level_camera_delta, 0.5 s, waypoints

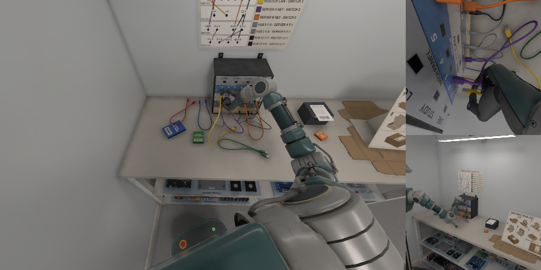R 79 461 557, -83 9 54, 3 99 -13, 1, tips 16 35 107, 19 55 108, 6 45 63, -10 43 56, -22 41 51. Base. Camera 632, 0 82 57, 100 0 0

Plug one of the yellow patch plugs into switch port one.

R503501507498500500499t502510495i502490494m500500500r500500500l501499500 B500500500
